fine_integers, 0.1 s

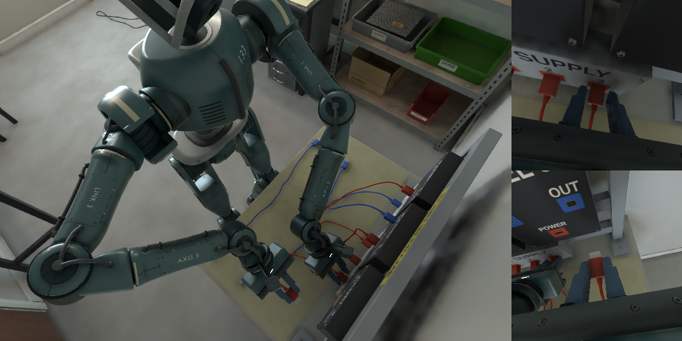R 510 -234 205, 67 2 -75, 0 -100 -2, 20. L 580 -94 70, 65 0 -76, 1 -100 0, 30. Base. Camera 541 -296 945, -37 30 -88, 74 67 -8
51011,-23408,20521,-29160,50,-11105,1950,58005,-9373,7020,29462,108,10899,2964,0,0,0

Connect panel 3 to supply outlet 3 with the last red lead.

51021,-23401,20508,-29162,48,-11098,951,58005,-9373,7020,29462,109,10899,3464,7,-1,0
